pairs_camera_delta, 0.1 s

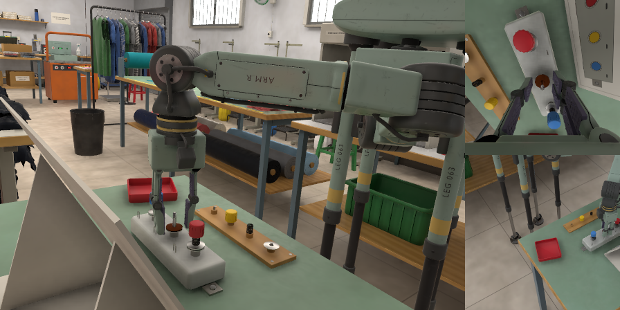R -98 107 631, -7 96 27, -94 2 -33, 37. Camera 1143, 7 -96 -27

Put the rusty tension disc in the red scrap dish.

position x=+0 y=+0 z=+0 rotation rx=-0.1 ry=+0.0 rz=+0.0 grip=-20
